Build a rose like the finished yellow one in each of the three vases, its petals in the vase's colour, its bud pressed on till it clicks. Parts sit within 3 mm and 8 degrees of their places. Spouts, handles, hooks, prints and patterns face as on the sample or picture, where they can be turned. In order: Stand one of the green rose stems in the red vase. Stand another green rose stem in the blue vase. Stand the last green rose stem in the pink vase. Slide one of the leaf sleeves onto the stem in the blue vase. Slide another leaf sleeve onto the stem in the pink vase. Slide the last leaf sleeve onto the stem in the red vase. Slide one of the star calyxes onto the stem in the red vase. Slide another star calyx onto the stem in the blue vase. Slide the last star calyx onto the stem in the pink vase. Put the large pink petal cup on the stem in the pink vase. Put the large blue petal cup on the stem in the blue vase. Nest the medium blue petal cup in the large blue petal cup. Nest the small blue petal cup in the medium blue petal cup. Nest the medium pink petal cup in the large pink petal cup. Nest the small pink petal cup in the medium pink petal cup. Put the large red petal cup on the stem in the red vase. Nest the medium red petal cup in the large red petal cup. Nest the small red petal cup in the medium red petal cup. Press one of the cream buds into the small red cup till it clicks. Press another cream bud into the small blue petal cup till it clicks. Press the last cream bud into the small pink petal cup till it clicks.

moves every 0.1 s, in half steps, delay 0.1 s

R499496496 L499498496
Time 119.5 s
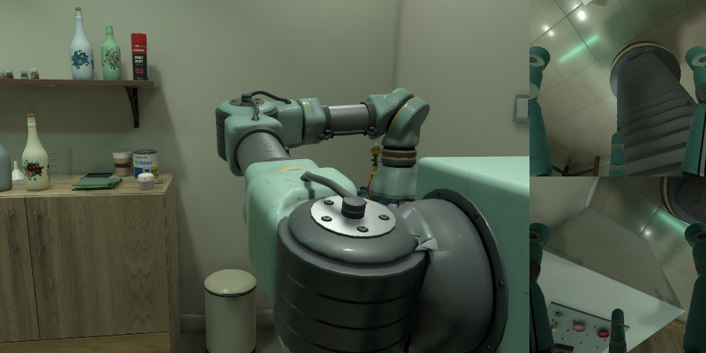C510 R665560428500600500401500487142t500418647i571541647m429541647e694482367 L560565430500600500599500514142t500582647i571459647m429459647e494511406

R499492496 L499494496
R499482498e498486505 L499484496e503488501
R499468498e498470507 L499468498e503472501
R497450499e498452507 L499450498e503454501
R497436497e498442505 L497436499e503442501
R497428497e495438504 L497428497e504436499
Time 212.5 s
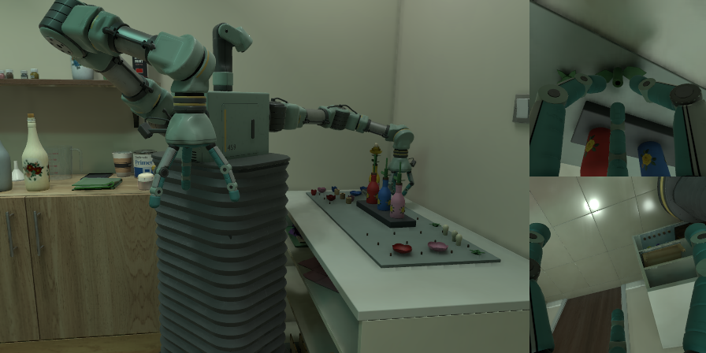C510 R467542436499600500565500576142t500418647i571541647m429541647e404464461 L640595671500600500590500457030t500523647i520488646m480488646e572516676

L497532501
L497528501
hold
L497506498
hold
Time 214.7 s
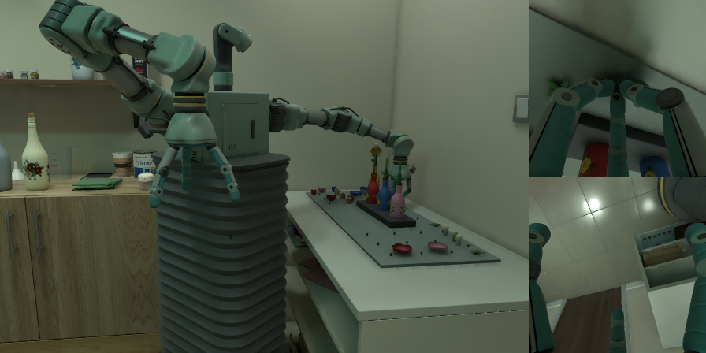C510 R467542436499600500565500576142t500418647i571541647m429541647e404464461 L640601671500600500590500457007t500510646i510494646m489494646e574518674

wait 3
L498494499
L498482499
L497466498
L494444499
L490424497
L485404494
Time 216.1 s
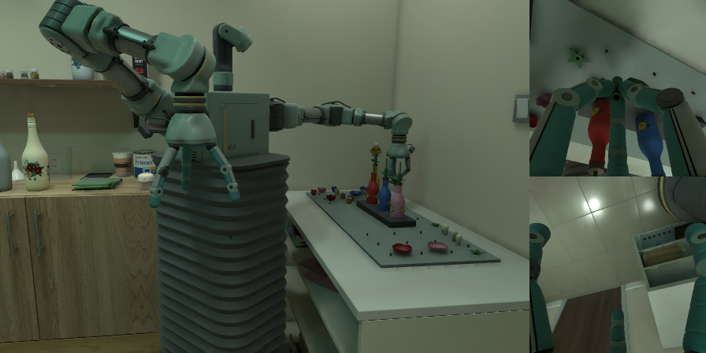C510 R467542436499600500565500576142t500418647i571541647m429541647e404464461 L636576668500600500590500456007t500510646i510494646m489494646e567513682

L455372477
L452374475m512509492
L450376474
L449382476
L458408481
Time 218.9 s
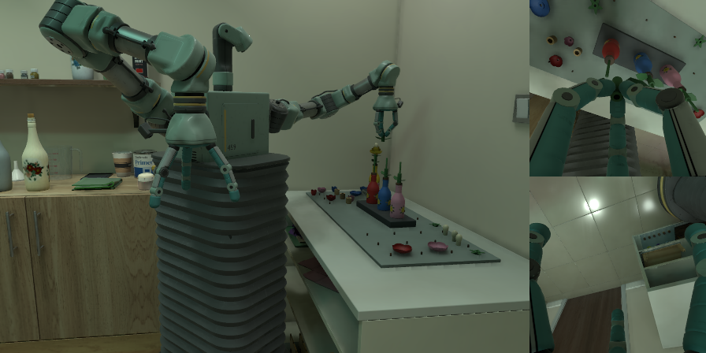C510 R467542436499600500565500576142t500418647i571541647m429541647e404464461 L618531659500600500590500456007t500510646i510494646m490494646e562505686

L477510503500518500500e478492515
L483508502500524500500e479488513
L487508502500528500500e482486511
L488506500500530500500e486488508
L488506500500530500500e487482507
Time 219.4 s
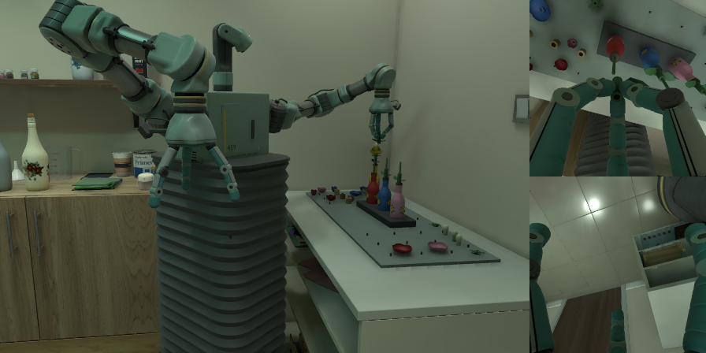C510 R467542436499600500565500576142t500418647i571541647m429541647e404464461 L614534660500600500584500446007t500510646i511494646m490494646e557503689

L487506502500530500500e481482510
L487508502498532499500e484478507
L488508500498534499500e484482507
L488508500498534499500
L488508500500534500500t500491495m512509492
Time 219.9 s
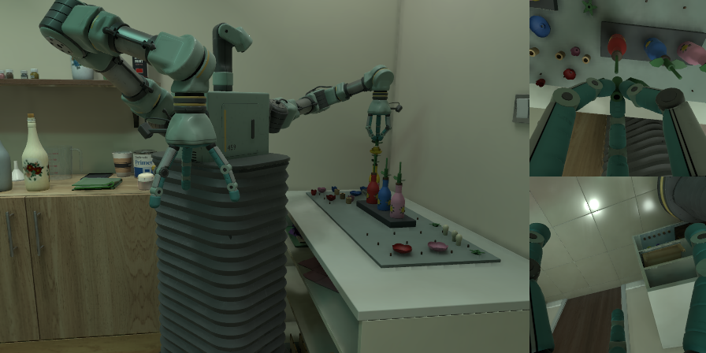C510 R467542436499600500565500576142t500418647i571541647m429541647e404464461 L612536660500600500570500429007t500510646i511494646m490494646e553500691

L490508501500532500500
L490510501500526500500
L490512501500520500500
L492510502500512500500
hold
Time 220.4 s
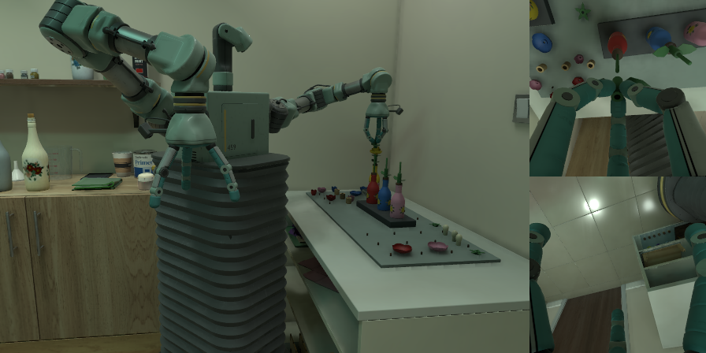C510 R467542436499600500565500576142t500418647i571541647m429541647e404464461 L611538660500600500554500416007t500511646i510495646m489495646e551498692

hold
hold
L498500499501496498500
L498504499501490498500
L498510499502486497500
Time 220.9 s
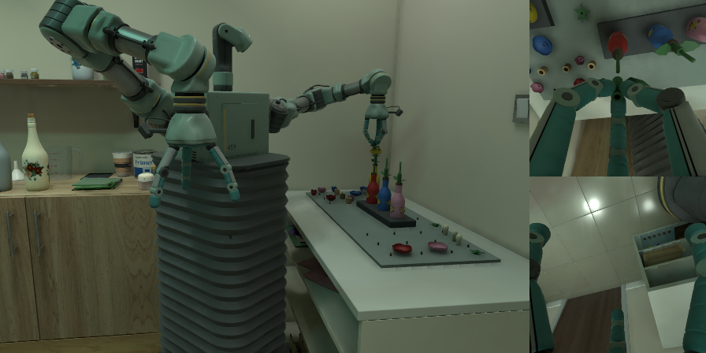C510 R467542436499600500565500576142t500418647i571541647m429541647e404464461 L610539660500600500553500415007t500511646i510495646m489495646e551498693

L500514500501484498500
L500520500501486498500
L500524500501490498500
L498526499501494498500
L496526500
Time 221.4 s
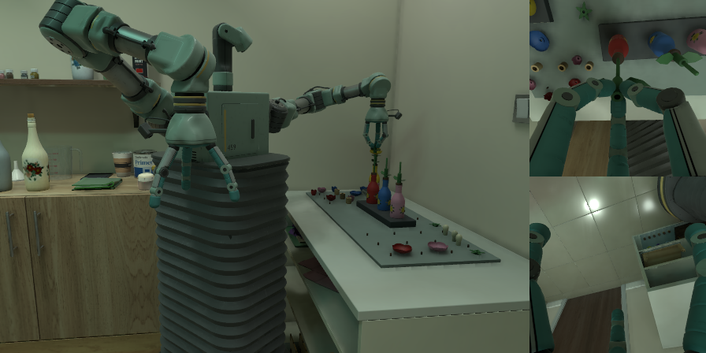C510 R467542436499600500565500576142t500418647i571541647m429541647e404464461 L611543660501600501560500420007t500511646i510495646m489495646e550500693

L496532500
L497542501
L497552501
L497558501
L497560501e498518503
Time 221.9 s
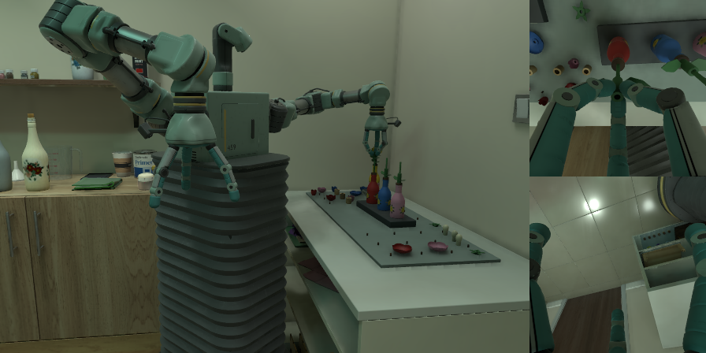C510 R467542436499600500565500576142t500418647i571541647m429541647e404464461 L611552660501600501561500421007t500511646i510495646m489495646e549502694

L497558501e498520503
L498550499
L498540499
L498524499
hold
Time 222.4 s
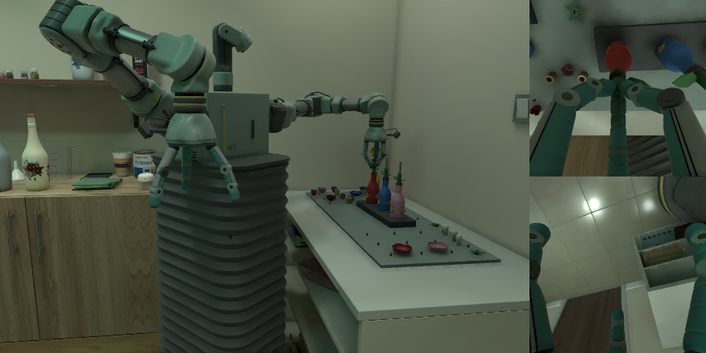C510 R467542436499600500565500576142t500418647i571541647m429541647e404464461 L611563660501600501561500421007t500511646i510495646m489495646e549505695

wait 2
Lt500492497i490506494m509505495
Lt500497499i496502498m503502498
Lt500501500i501500500m499500500
Lt500502500i502499500m498499500
Lt500503500i503498500m497499500
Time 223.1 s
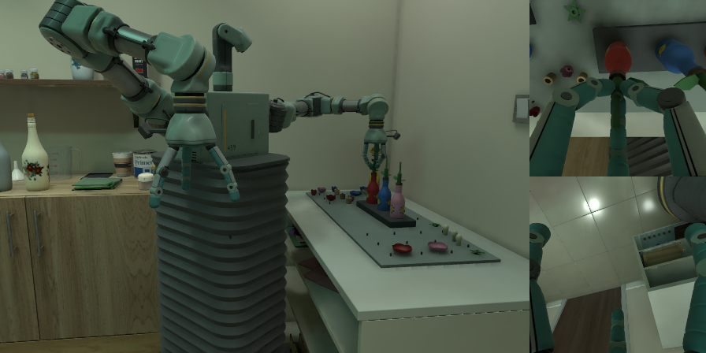C510 R467542436499600500565500576142t500418647i571541647m429541647e404464461 L611563660502600501561500421010t500512647i512494646m488494646e549505695

Lt500504500i503498500m497498500
Lt500508500i506496500m494496500
hold
Li504497500
Lt500502500
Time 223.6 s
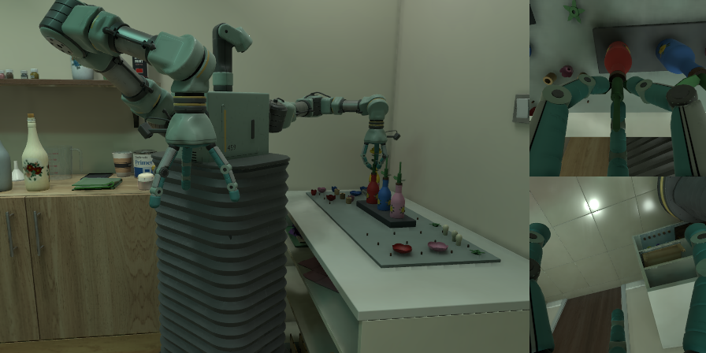C510 R467542436499600500565500576142t500418647i571541647m429541647e404464461 L611564660501600501561500421025t500521647i518490646m482490646e549505695

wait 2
L497494501
L497484501
L497470501
L497452501
L497436501499500502500
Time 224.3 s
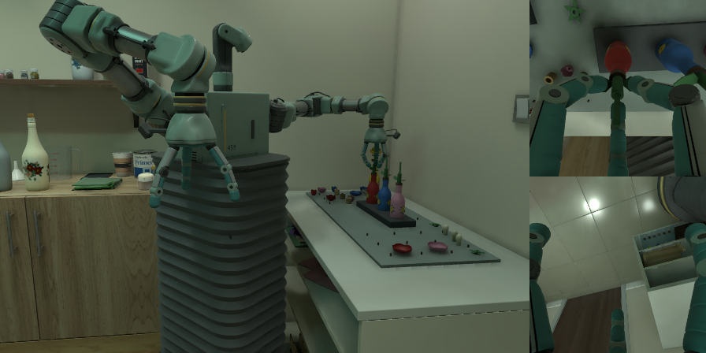C510 R467542436499600500565500576142t500418647i571541647m429541647e404464461 L611562660502600501561500421027t500522647i519489646m481490646e549505695

L497420501
L498414499
L498424499499500502500
L497442498e511494492
L497466501
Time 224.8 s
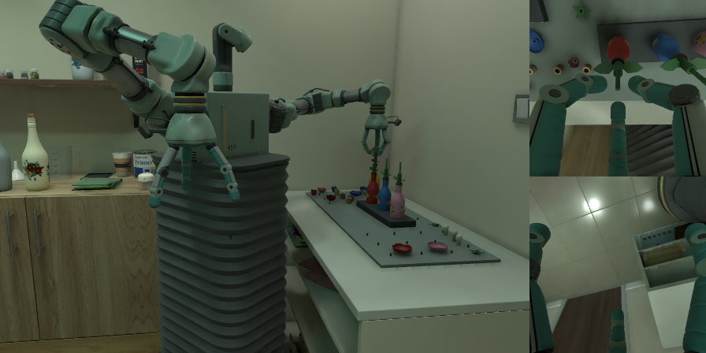C510 R467542436499600500565500576142t500418647i571541647m429541647e404464461 L611548660501600501561500421027t500522647i519489646m481490646e550501694

hold
L497492501
hold
hold
hold
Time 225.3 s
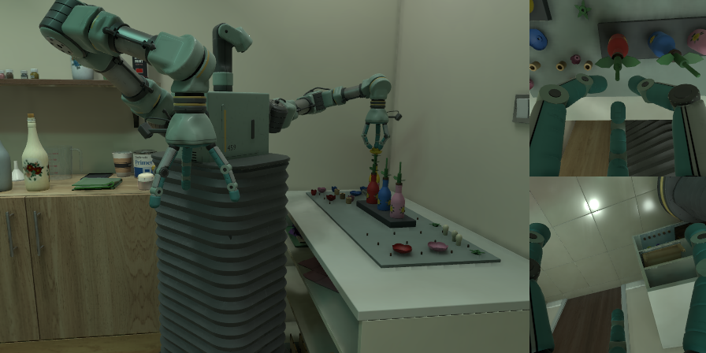C510 R467542436499600500565500576142t500418647i571541647m429541647e404464461 L611544660500600500561500421027t500522647i519489646m481490646e551501693

Lt500503501i503498502m497498502
Lt500517505i515491505m485491505
Lt500536505i533481505m467480505
Lt500547500i544475499m456474499
Lt500540496i537478495m462478495
Lt500525495
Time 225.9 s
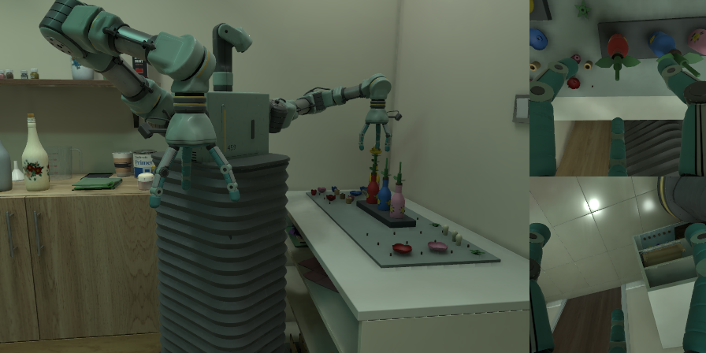C510 R467542436499600500565500576142t500418647i571541647m429541647e404464461 L611544660500600500561500421112t500564651i556468651m444468651e551501693

Lt500513496
hold
hold
Lt500499500i501500500
L502494505t500486500i493504500m507504500
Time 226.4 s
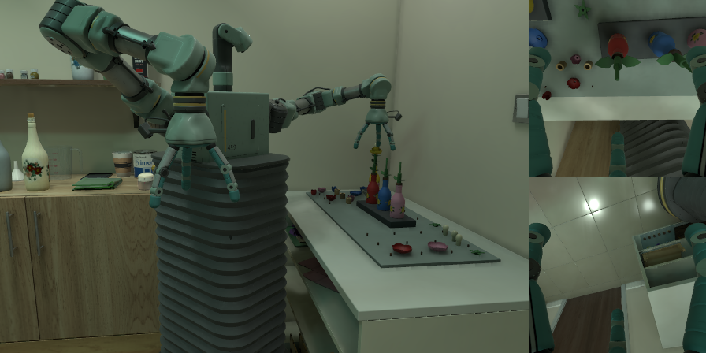C510 R467542436499600500565500576142t500418647i571541647m429541647e404464461 L611544660500600500561500421142t500583646i570459647m429459646e551501693

L506488515i490506500m511506500
L516490532500498500500t500489500i491506500m510506500
L528504552500494500500t500494500i491505500m509506500
L539528570498490499500t500495500i491505500m510506500
L548552582500482500500t500495500i491505500m510506500
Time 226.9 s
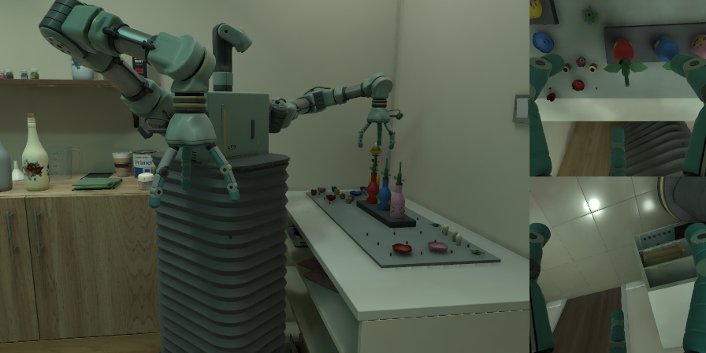C510 R467542436499600500565500576142t500418647i571541647m429541647e404464461 L614543665500600500562500422117t500566647i558467647m443467647e551500693

L550576583500478500500t500494500i491505500m510505500
L545596576500474500500t500493500i491505500m510505500
L537614562501474498500t500493500i491506500m510506500
L526624547501474498500t500492500i491506500m510506498
L518632533501474498500t500492500i490506496m510506493
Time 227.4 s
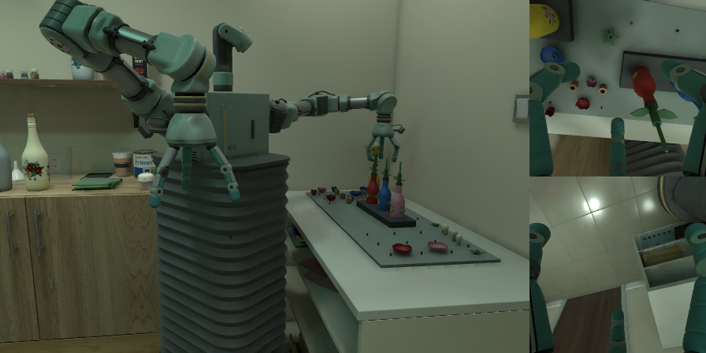C510 R467542436499600500565500576142t500418647i571541647m429541647e404464461 L623561680499600500573500432088t500557647i544475647m458476647e554504692

L511634522501472498500t500492500i490506492m510506490
L506634517501474498500t500492500i489506488m509505489
L503630511501478498500t500489494i496502494m504502494
L501612507501484498500t500488490i497502494m503502496
L498588503t500488488i497501496
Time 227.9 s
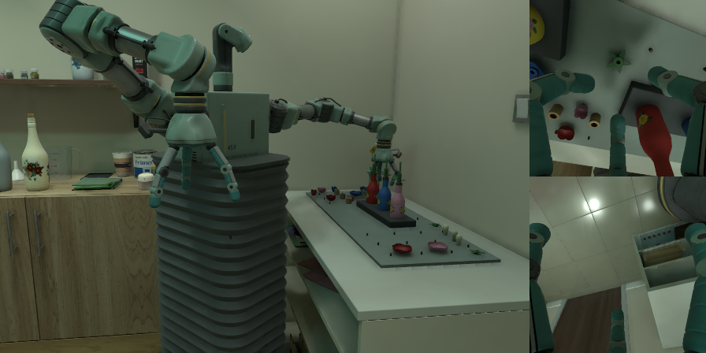C510 R467542436499600500565500576142t500418647i571541647m429541647e404464461 L626589684500600500584500446057t500541644i530483637m471483635e558509689

L499556502t500492495i497502498m503502498
L497528501t500497502i494503497m506503497
Lt500502502i500500499m500500499
Lt500500496
Lt500499495m497498501
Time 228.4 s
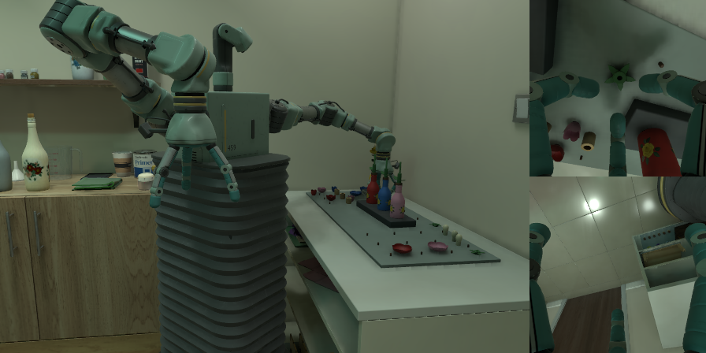C510 R467542436499600500565500576142t500418647i571541647m429541647e404464461 L626599685500600500586500448045t500533638i526485632m475486632e561512687

Lt500498496
L498496499
hold
L499496497
L499496497
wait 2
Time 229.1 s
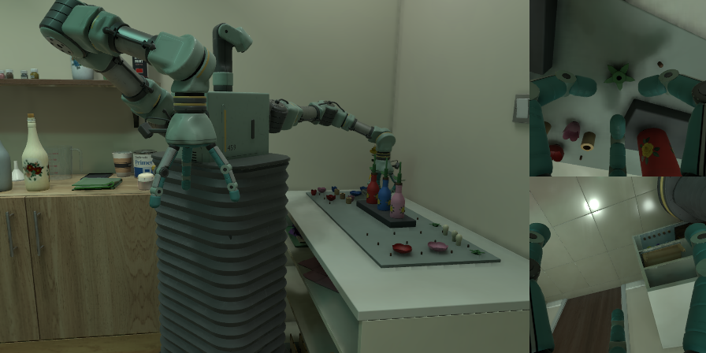C510 R467542436499600500565500576142t500418647i571541647m429541647e404464461 L626598684500600500586500448047t500531633i528484632m473484632e561512687

hold
L497506501500498500500
L497518501
L497532501
L497538501
L498538499
L498534499
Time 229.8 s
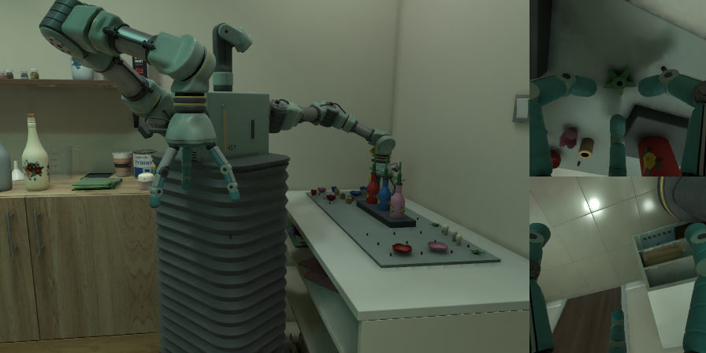C510 R467542436499600500565500576142t500418647i571541647m429541647e404464461 L626603685500600500586500449047t500531633i528484632m473484632e563513686

L497528501
L497524501
hold
hold
hold
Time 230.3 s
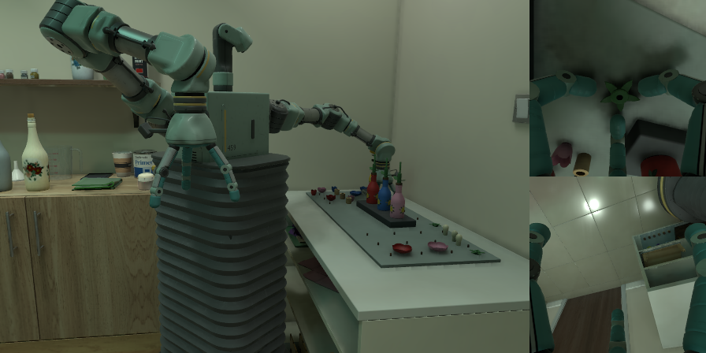C510 R467542436499600500565500576142t500418647i571541647m429541647e404464461 L626609685500600500586500449047t500531633i528484632m473484632e565516684

hold
Lt500497500i497502500m503502500
Lt500489500i490506500m510506500
Lt500490500i490506500m510506500
Lt500495500i496502500m504502500
Lt500497500i496502500m503502500
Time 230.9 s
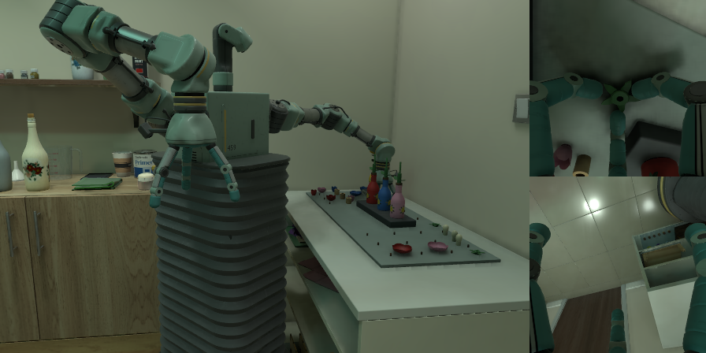C510 R467542436499600500565500576142t500418647i571541647m429541647e404464461 L626609685500600500586500449030t500523633i520488633m480488633e565516684

L498498499t500501499i498501499m502501499
Lt500499498i496503497m505503497
hold
Li497502498
Lt500498500i498501500
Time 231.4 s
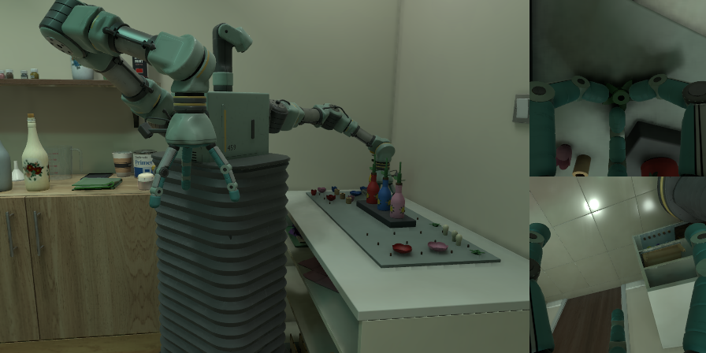C510 R467542436499600500565500576142t500418647i571541647m429541647e404464461 L626610685500600500586500449023t500522631i516491630m484490631e565516684

Lm502502500
Li498501500
Lt500497499m503503499
Li498502499
L497496501
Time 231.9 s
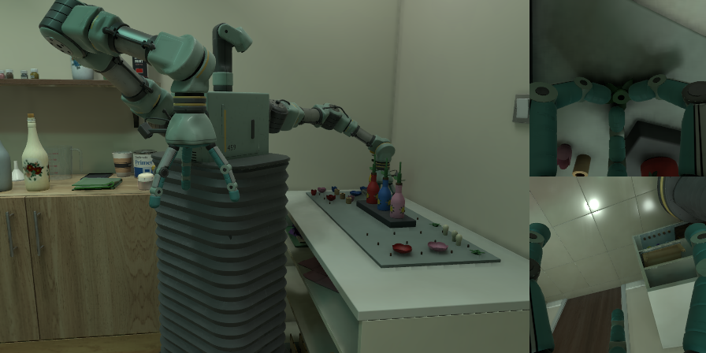C510 R467542436499600500565500576142t500418647i571541647m429541647e404464461 L626609684500600500586500449021t500521632i514492631m485490631e565516684

L497484501i498501499
L497468501m503503499
L498442499t500497499
L497422498
L496398495498502499500i499501500m502503499
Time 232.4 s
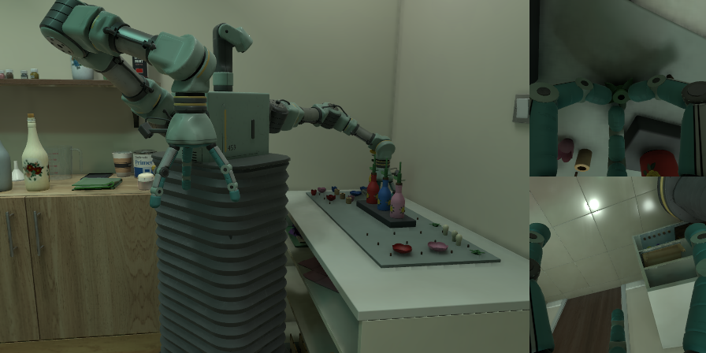C510 R467542436499600500565500576142t500418647i571541647m429541647e404464461 L626606685500600500586500449020t500521632i513492631m486490632e563514685

L492380493500504500500t500498500i500501500m501503499
L490370490t500499500m501502499
L487364486500506500500
L484364480500506500500i501500500m500502499
L481364473500506500500m499502500e476476514
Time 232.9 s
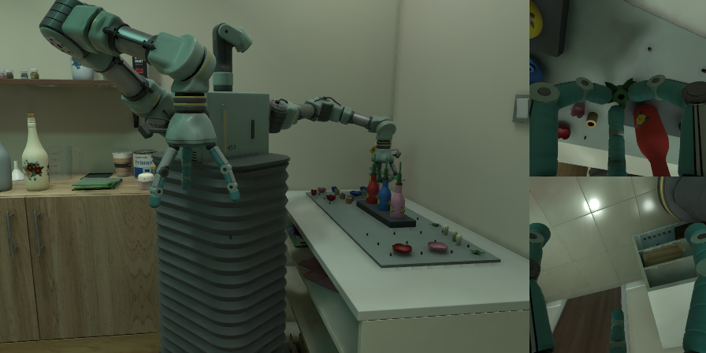C510 R467542436499600500565500576142t500418647i571541647m429541647e404464461 L625583683500600500585500447019t500521632i513492631m486490632e557508690

L472370464500506500500i502499501m499501500
L466374454t500499500
L457384442499506502500t500500499
L450394430t500501500
L444408423499506502500t500500499
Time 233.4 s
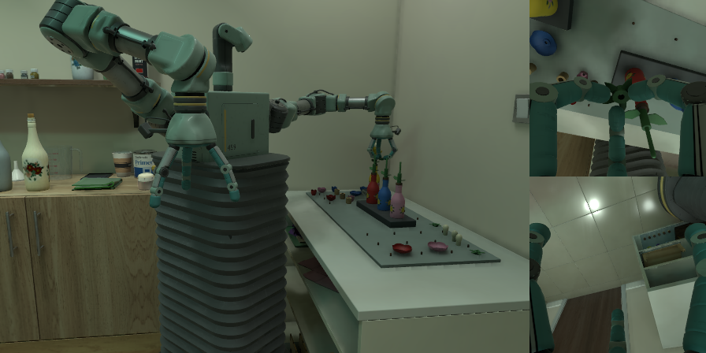C510 R467542436499600500565500576142t500418647i571541647m429541647e404464461 L620558676501600500583500444021t500521632i515491632m485490632e552502693

L444424423500504500500t500499500i499501500m501501500
L454452435t500497499i498501499m502502499
L465480453i497502498m503502498
L478496474t500497499m503503498
Li499501499m502502499
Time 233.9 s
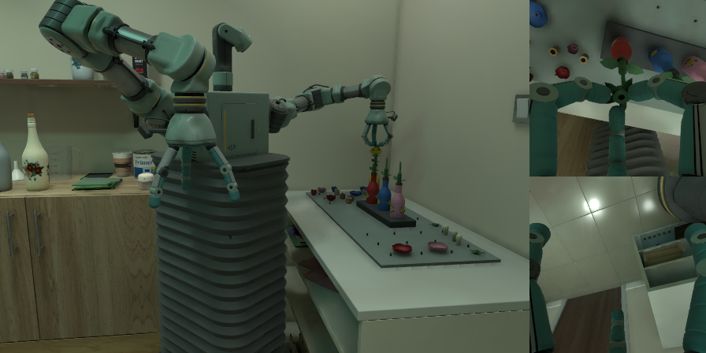C510 R467542436499600500565500576142t500418647i571541647m429541647e404464461 L611544662500600500581500442020t500521632i514492632m485490632e549498693

hold
Lt500498500m501502500
Lt500499500i501500500
Lm500502500
hold
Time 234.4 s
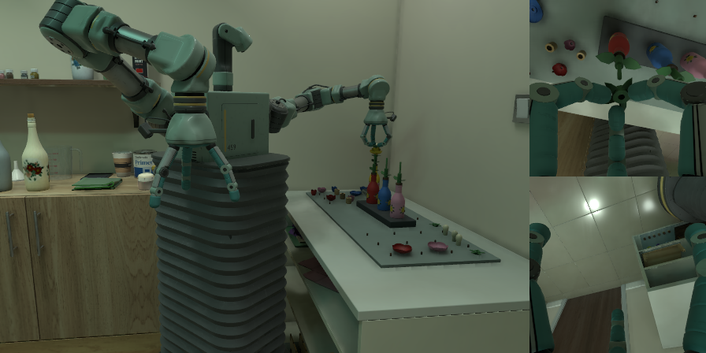C510 R467542436499600500565500576142t500418647i571541647m429541647e404464461 L610545660500600500581500442020t500521633i514492632m486490632e549498694

Lm500501500
L497498501
hold
hold
L499504502498506499500i500500501
L498510503498510499500e499508502
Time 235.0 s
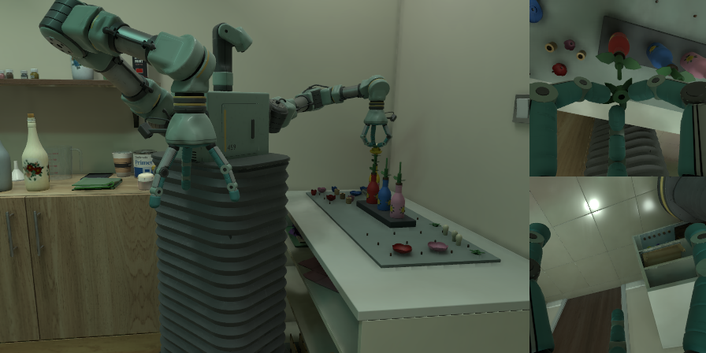C510 R467542436499600500565500576142t500418647i571541647m429541647e404464461 L610545660500600500581500442021t500521633i515491632m486491632e549498694

L498518503497516498500e498514503
L498522503497518498500m500501500
L498526503497514498500i501500500m499500500
L499528502
L497530501498504499500
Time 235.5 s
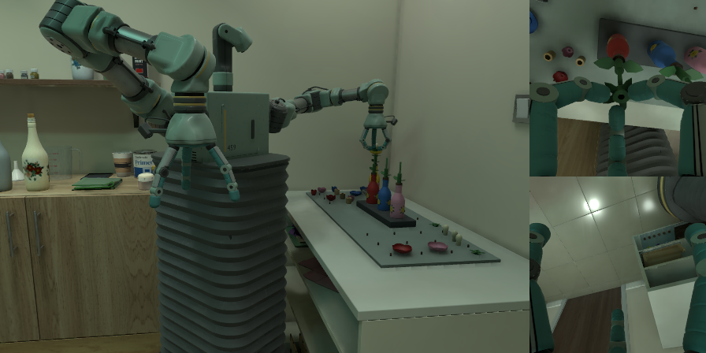C510 R467542436499600500565500576142t500418647i571541647m429541647e404464461 L610549661501600498575498434021t500520633i515491633m485490633e548500695

L498530499
L497538501
L497546501
L497548501
L497540501
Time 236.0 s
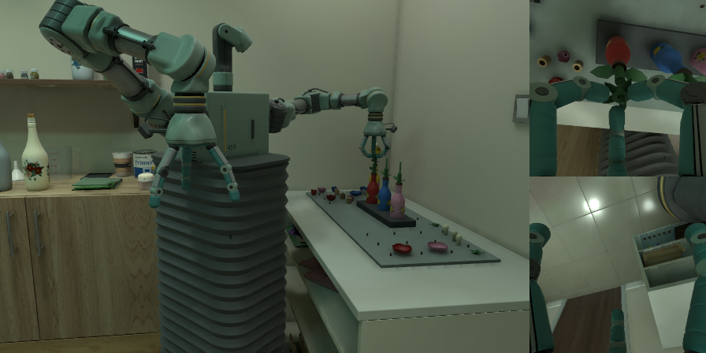C510 R467542436499600500565500576142t500418647i571541647m429541647e404464461 L610557661501600497574497433022t500520633i515491633m485490633e547501695

L498526499
hold
hold
Li499501500m501502500
hold
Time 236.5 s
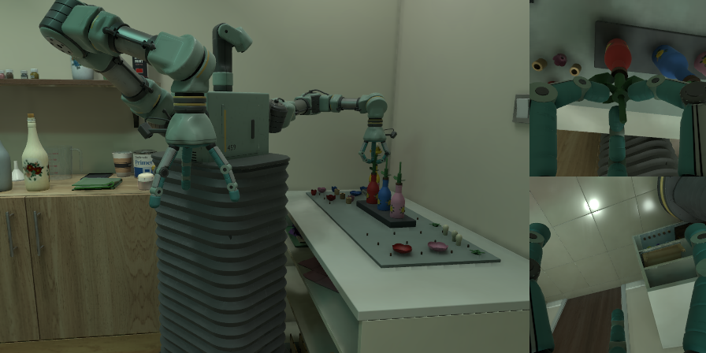C510 R467542436499600500565500576142t500418647i571541647m429541647e404464461 L610562661501600497574497433022t500520633i515491633m485490633e547502695

L497498501
hold
hold
hold
hold
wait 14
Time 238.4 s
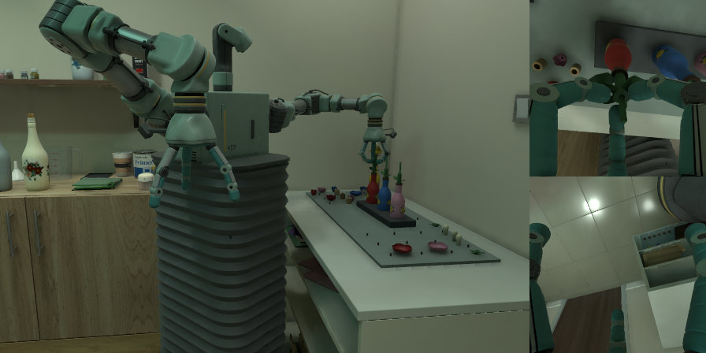C510 R467542436499600500565500576142t500418647i571541647m429541647e404464461 L610562661501600497574497433020t500521633i514491632m486491633e547502695

hold
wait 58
Lt500500499i502500500m498500500
Lt500505500i507497500m493497500
Lt500509500i511494500m488494500
Lt500510501i511494500m489494500
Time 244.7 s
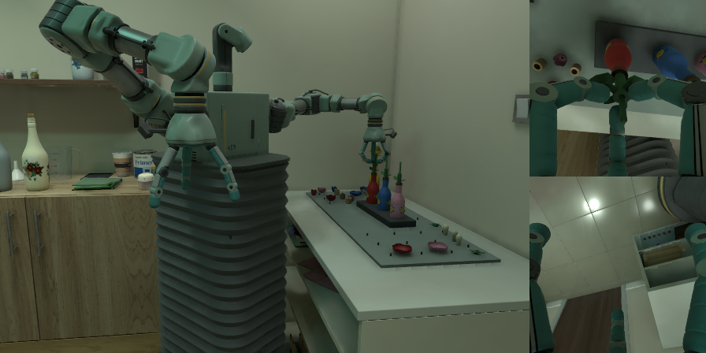C510 R467542436499600500565500576142t500418647i571541647m429541647e404464461 L610562661501600497574497433024t500522633i516491632m484490633e547502695

hold
Lt500503500
hold
L497496501t500500499
L497486501
L497470501
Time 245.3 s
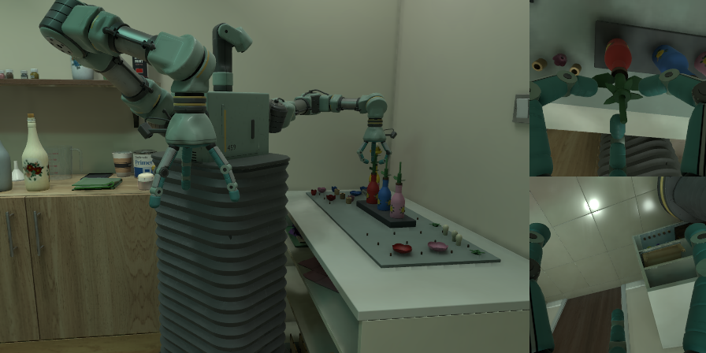C510 R467542436499600500565500576142t500418647i571541647m429541647e404464461 L610562661501600497574497433047t500532633i527485633m473484633e547502695

L497446501
L497424501502500501500e508486493
L497402501e512484491
L498386499503500502500
L497390498503500502500
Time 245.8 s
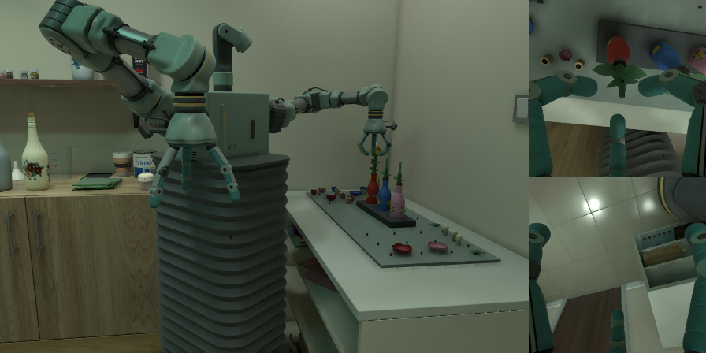C510 R467542436499600500565500576142t500418647i571541647m429541647e404464461 L610552661501600498574498433047t500531632i527485633m473484633e547500695

L497408498
L497438498
hold
L497484501
hold
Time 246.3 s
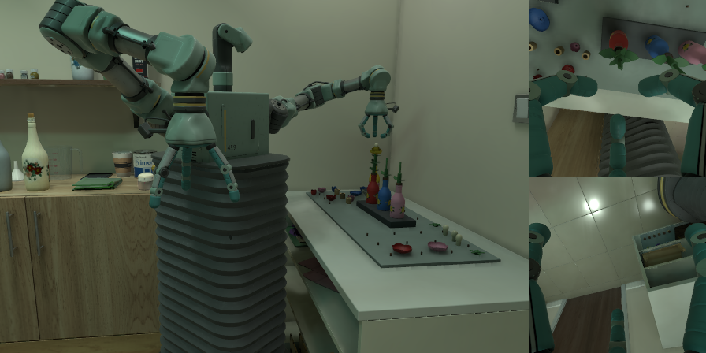C510 R467542436499600500565500576142t500418647i571541647m429541647e404464461 L610535661500600499574500433047t500531632i527485633m473484633e550495692

hold
L497498501
B501499498
B507495488
B517488471
B527480453
